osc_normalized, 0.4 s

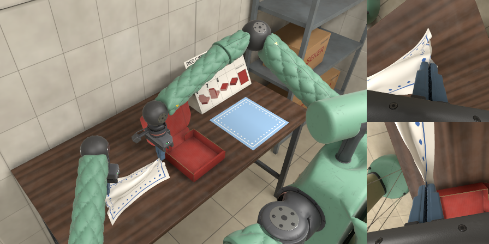R 598 243 249, -8 0 -100, 100 -3 -8, 2. L 609 488 253, 0 0 -100, 73 68 0, 2. Base. Camera -82 777 1214, 53 -51 -68, -70 -72 0

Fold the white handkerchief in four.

[-0.116, 0.037, -0.292, 0.004, 0.094, 0.000, 0.90, -0.122, 0.038, -0.284, 0.000, 0.000, 0.000, 0.97, 0.000, 0.000, 0.000]
